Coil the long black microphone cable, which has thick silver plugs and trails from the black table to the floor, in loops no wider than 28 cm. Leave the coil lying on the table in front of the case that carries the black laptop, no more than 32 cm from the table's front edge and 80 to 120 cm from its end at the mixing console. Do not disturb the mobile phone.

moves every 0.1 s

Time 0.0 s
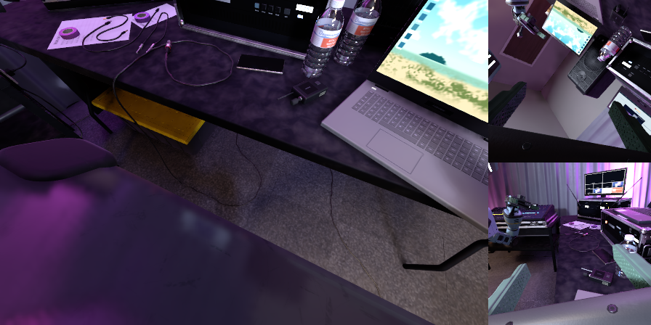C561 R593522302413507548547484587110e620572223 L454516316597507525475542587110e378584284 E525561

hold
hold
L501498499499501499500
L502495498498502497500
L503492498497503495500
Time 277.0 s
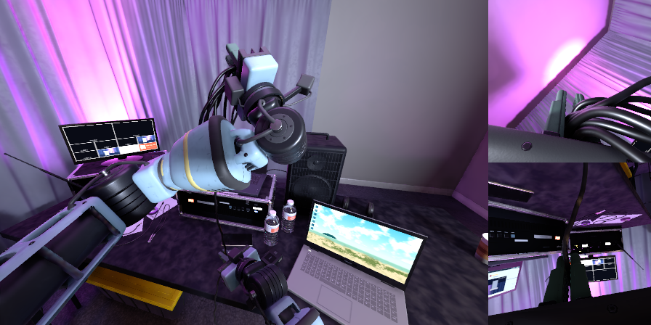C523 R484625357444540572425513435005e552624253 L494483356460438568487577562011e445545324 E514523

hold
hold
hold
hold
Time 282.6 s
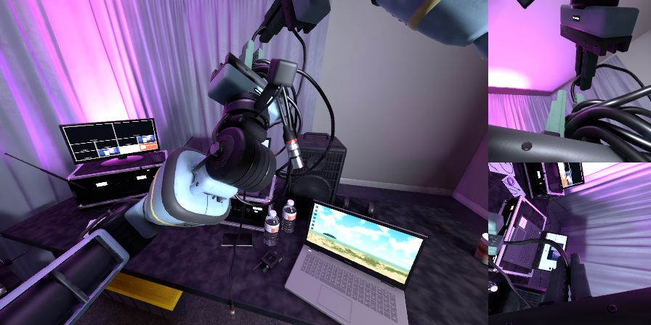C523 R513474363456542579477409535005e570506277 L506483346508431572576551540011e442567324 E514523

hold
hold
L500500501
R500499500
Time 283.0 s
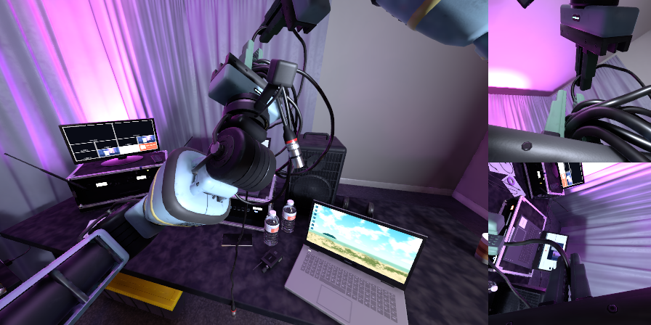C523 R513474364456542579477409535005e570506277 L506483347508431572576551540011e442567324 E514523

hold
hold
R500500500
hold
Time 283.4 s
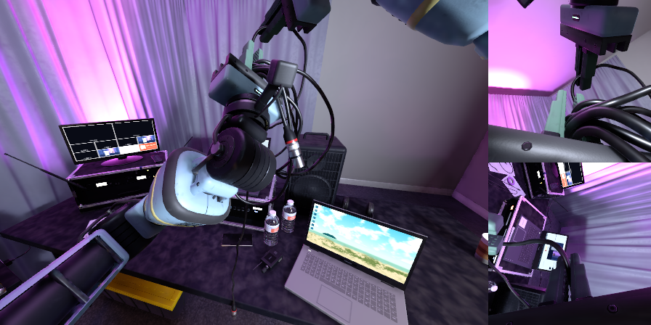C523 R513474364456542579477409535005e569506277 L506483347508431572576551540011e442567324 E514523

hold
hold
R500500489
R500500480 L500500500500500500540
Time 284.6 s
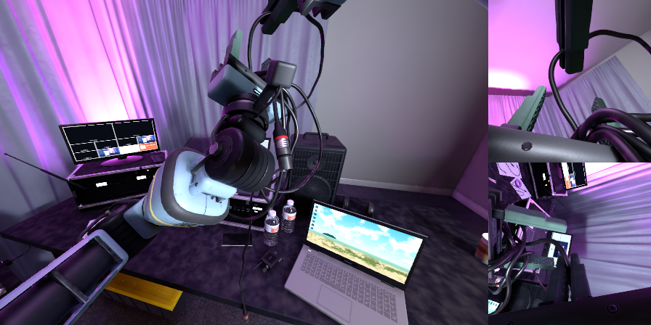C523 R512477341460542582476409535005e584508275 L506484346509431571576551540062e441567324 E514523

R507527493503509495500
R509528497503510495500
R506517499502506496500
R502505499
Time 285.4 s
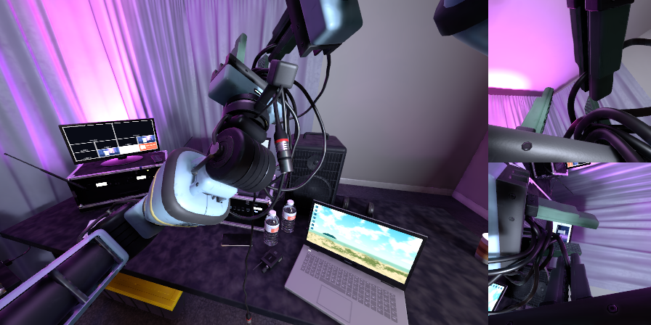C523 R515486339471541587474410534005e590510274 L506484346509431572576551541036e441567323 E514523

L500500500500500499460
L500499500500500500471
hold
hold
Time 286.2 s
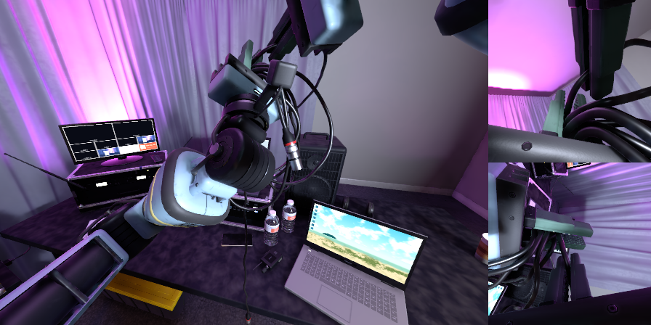C523 R515486339471541587474410534005e590510274 L506484346509431572576551540014e441567323 E514523

hold
hold
hold
hold
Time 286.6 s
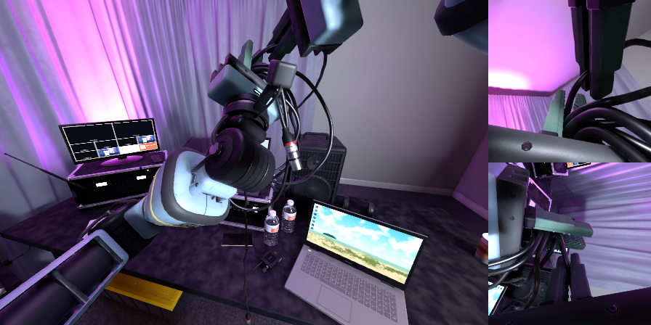C523 R515486339471541587474410534005e590510274 L506484346509431572576551540014e441567323 E514523

hold
hold
R500500500500500500526
hold
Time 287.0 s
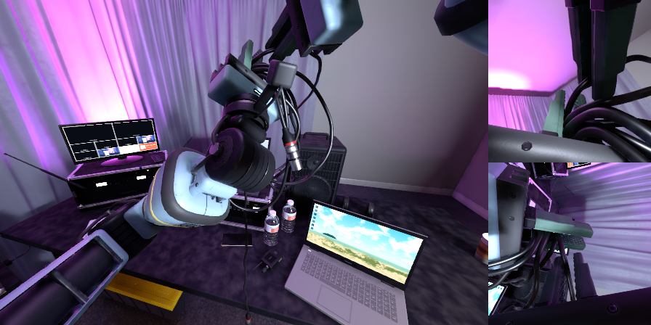C523 R515486339471541587474410534020e590510274 L506484346509431572576551540014e441567323 E514523

R500500500
hold
R503498495500498501500
R511492482500491504500
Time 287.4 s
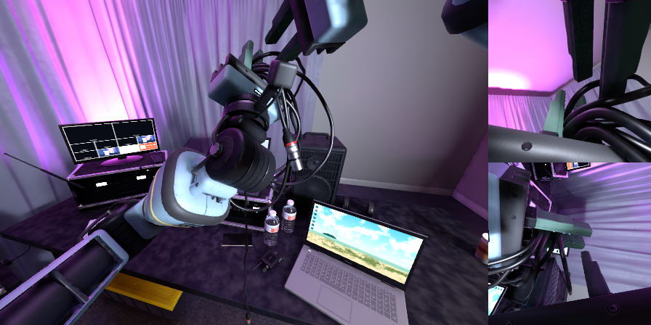C523 R516485337468540586474409533031e591510274 L506484346509431572576551540014e442567323 E514523

R521488470500486508500
R532492469498488513500
R539500473494492517500
R544505476491495521500
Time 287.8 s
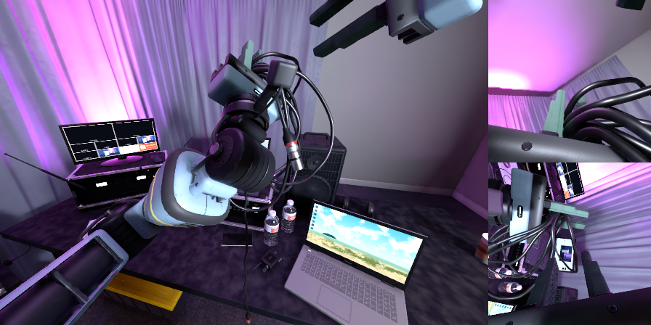C523 R530483325447535577490407535031e607520270 L506484346509431572576551540014e441567324 E514523

R547507478490498522500
R548509479490499522500
R545513480489500523500
R539522486485502525500
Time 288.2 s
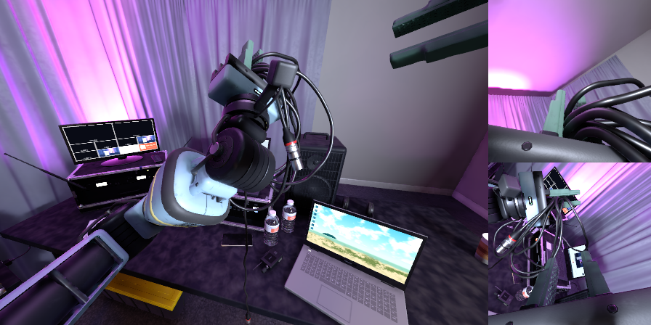C523 R550488316436525572521415549031e624536261 L506484346509431572576551540014e441567324 E514523

R531532493481504527500
R523543499477506528500
R516543502478506525500
R508524501487504514500
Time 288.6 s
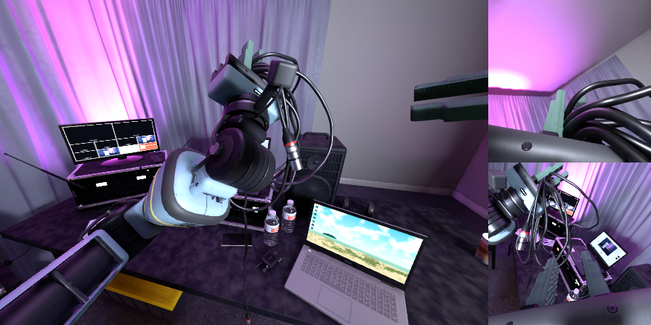C523 R559505315432522571553448567031e634554250 L506484346509431572576552540014e441567323 E514523

R502507500
hold
R499500501500500500500
R500500500
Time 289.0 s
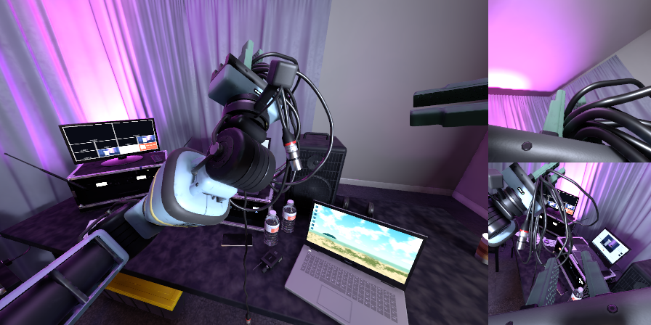C523 R560505315433521571554450567031e634555249 L506484346509431572576551540014e442567323 E514523

hold
hold
hold
hold
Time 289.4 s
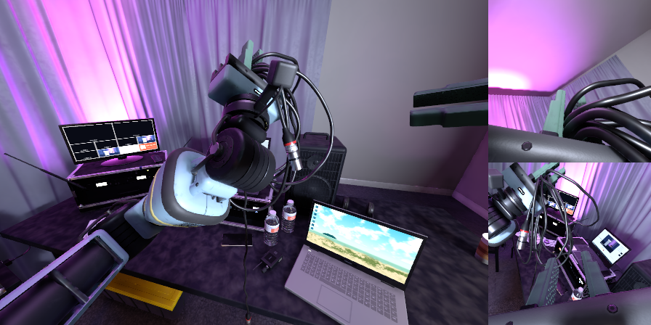C523 R559505315433521571554450567031e635555249 L506484346509431572576551540014e442567323 E514523

hold
hold
hold
hold
hold
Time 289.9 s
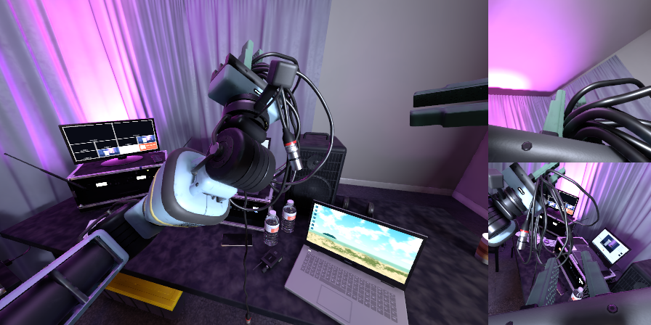C523 R559505315433521571554450567031e634555249 L506484346509431572576551540014e442567323 E514523

hold
R508522502489503513500
R515544503478507525500 L499499500500499500500
R518552504474509530500 L499500501498492502500
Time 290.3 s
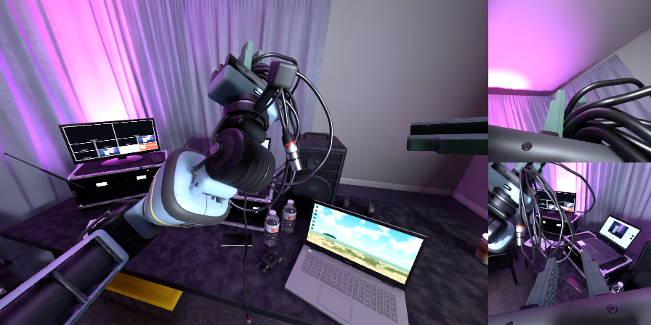C523 R564518316432520571568479570031e637562243 L505484347508431572574552542013e441567323 E514523

R517550503474509530504 L496498501497485505500
R511551503473508530500 L493499502496482506500
R504550502473508530507 L492500503496482506500
R495550501471509530500 L492499503496481507500e506485501
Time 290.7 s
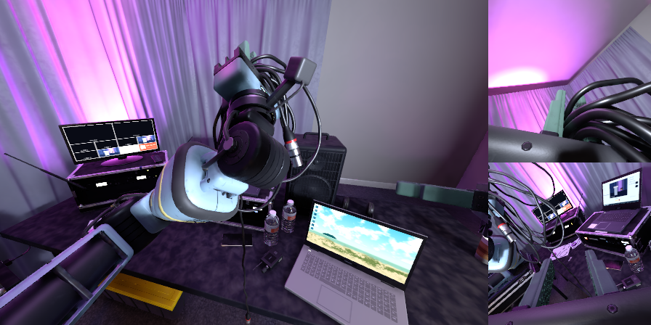C523 R568540317433517572572540557042e641573226 L502484348494436576556561556014e445563324 E514523

R488549500470510530507 L493498503496481507500e506484501
R484548500470510530500 L493498502496481507500e508486501
R484548500469510531507 L493499502495481507500e507487500
R484548500469510531500 L493499502495481507500
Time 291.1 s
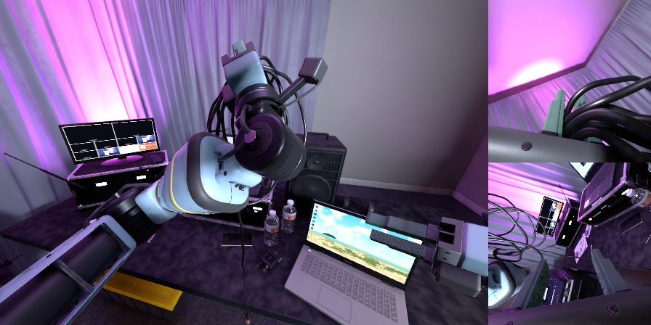C523 R561561317435520574546587517056e640579221 L499484348479439577533570564014e448558324 E514523

R483548499470510531506 L493498501496481507500
R483549499470510531500 L493498502496481508500
R483547499470510530507 L492496501496481507500e511500499
R479546500471509529500 L492497501495481507500e516509498
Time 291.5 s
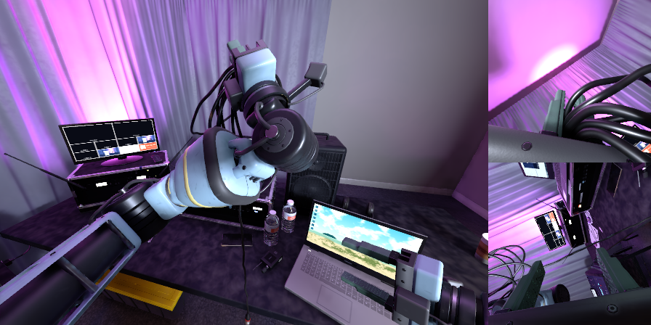C523 R553583317436523574501596471069e633594219 L496484349463441572507575565014e451555324 E514523

R474544500473509528508 L493498501495481508500e516512497
R468540500475508525500 L492497500495481508500e515511497
R463538501477508524507 L492497500495482507500e514510497
R461538501478508523500 L496498501497489505500e508506498
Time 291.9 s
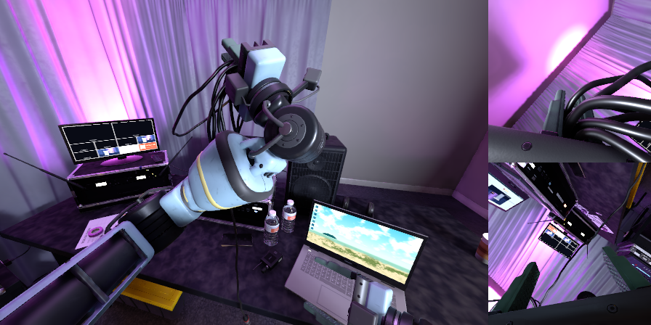C523 R538601318436525573461571442084e616616219 L493482349451441565483579559014e458560322 E514523

R460538501478507522507
R460538501478507523500 L500500500
R460538501479507523508e444528488
R460537501479507522500
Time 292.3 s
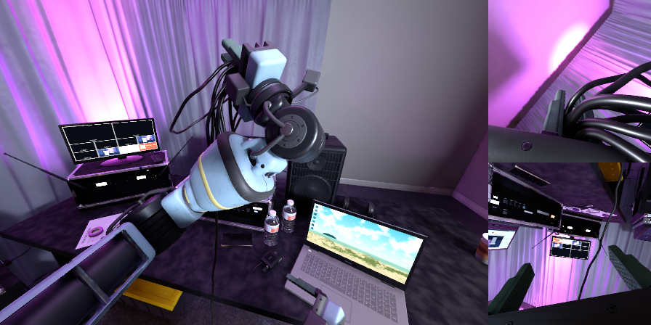C523 R520618318434525571436531430099e592631216 L493483349451441564482579559014e459560322 E514523

R463534501480507521500e437518483
R478521500488504513500e455511486
R493507499496501504500e484503495
R501501500e499500500
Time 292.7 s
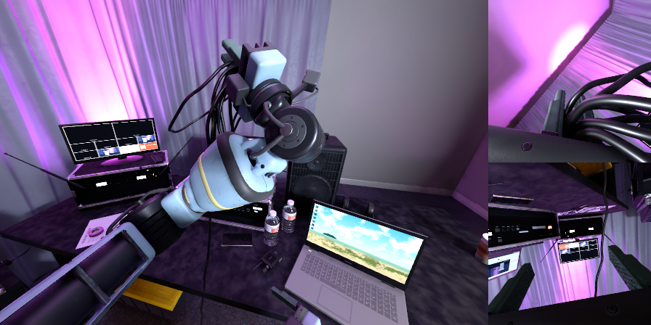C523 R512626318434526570429510430099e574636211 L493483349451441564482579559014e459561322 E514523

Re500500501
hold
hold
hold
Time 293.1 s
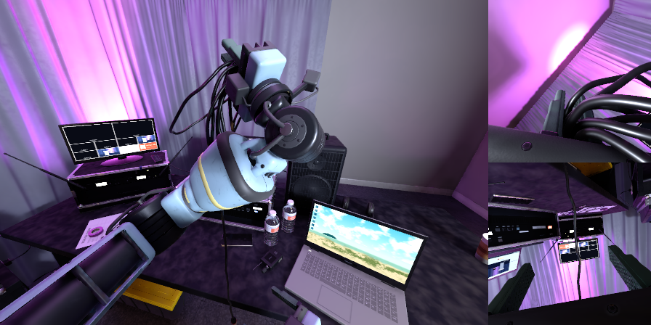C523 R512625318434526570429510430099e574636211 L493483349451441564482579559014e459560322 E514523

hold
hold
hold
hold
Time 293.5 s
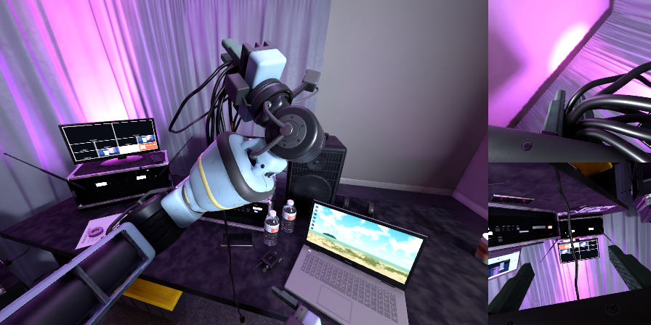C523 R512625318434526570429510430099e574636211 L493483349451441564482579559014e459560322 E514523

hold
hold
hold
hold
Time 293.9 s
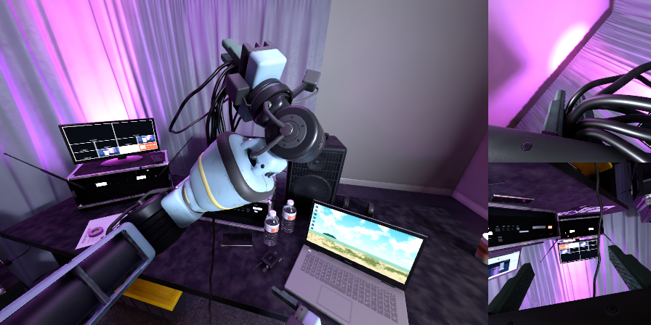C523 R512625318434526570429510430099e574636211 L493483349451441564482579559014e459560322 E514523

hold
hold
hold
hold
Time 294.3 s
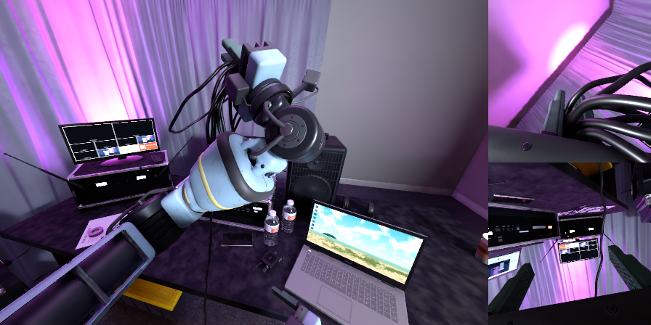C523 R512625318434526570429510430099e574636211 L493483349451441564482579559014e459560322 E514523

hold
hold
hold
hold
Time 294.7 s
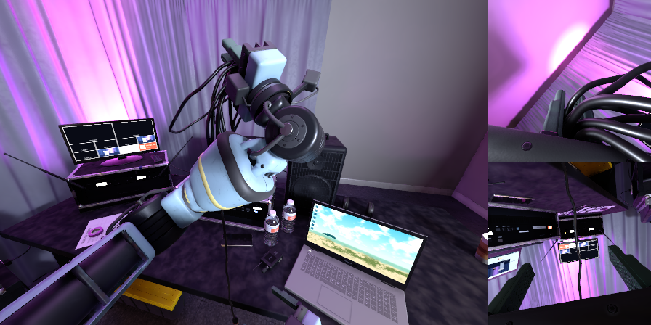C523 R512625318434526570429510430099e574636211 L493483349451441564482579559014e459560322 E514523

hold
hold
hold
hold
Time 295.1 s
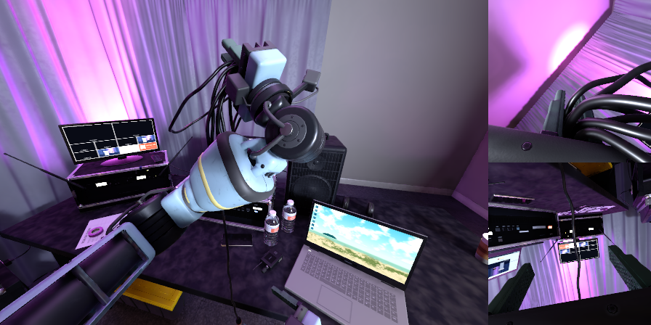C523 R512625318434526570429510430099e574636211 L493483349451441564482579559014e459560322 E514523

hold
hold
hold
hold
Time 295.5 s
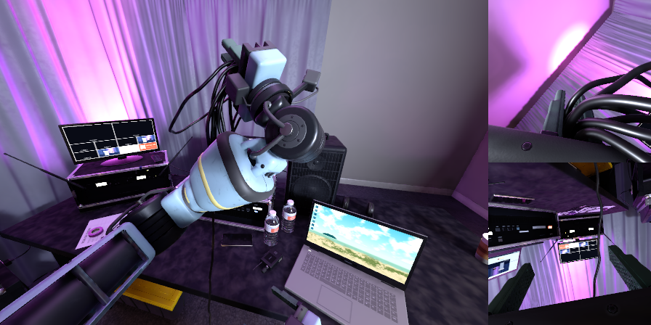C523 R512625318434526570429510430099e574636211 L493483349451441564482579559014e459560322 E514523

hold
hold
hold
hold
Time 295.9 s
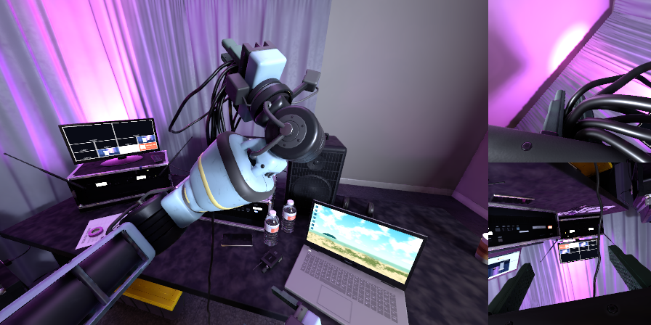C523 R512625318434526570429510430099e574636211 L493483349451441564482579559014e459560322 E514523

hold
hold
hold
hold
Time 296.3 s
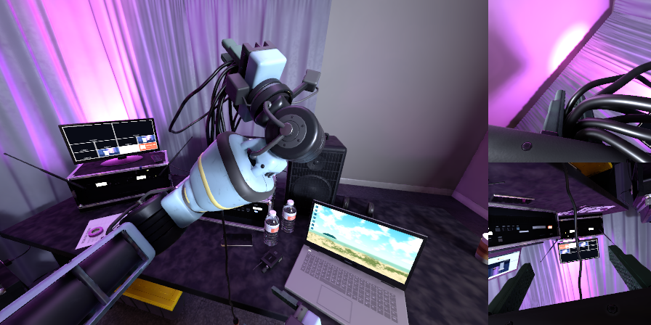C523 R512625318434526570429510430099e574636211 L493483349451441564482579559014e459560322 E514523

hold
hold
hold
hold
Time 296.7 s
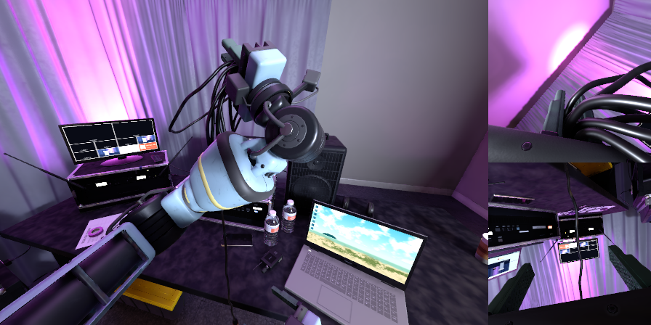C523 R512625318434526570429510430099e574636211 L493483349451441564482579559014e459560322 E514523

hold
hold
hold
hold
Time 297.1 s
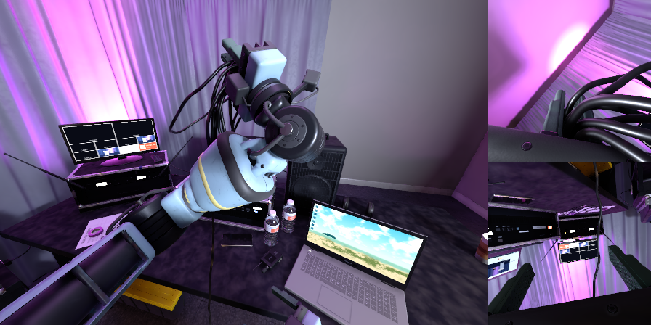C523 R512625318434526570429510430099e574636211 L493483349451441564482579559014e459560322 E514523

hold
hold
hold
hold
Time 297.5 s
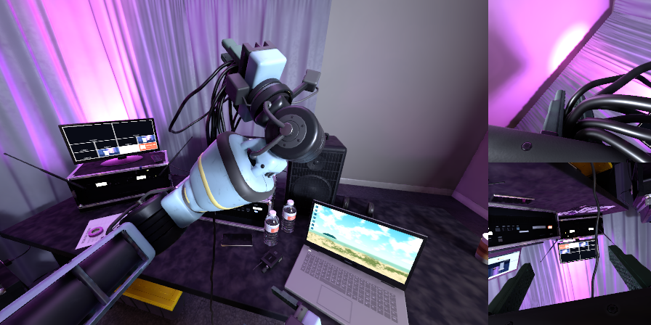C523 R512625318434526570429510430099e574636211 L493483349451441564482579559014e459560322 E514523

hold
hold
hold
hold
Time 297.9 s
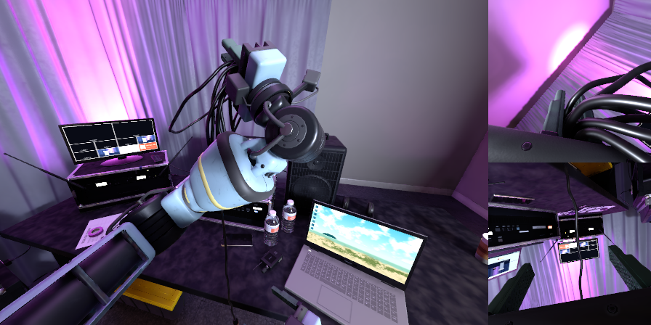C523 R512625318434526570429510430099e574636211 L493483349451441564482579559014e459560322 E514523

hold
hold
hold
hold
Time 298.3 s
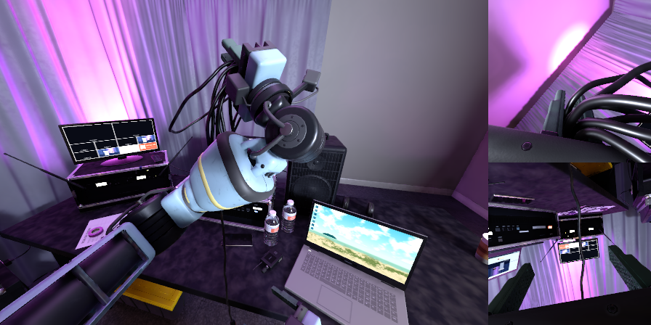C523 R512625318434526570429510430099e574636211 L493483349451441564482579559014e459560322 E514523

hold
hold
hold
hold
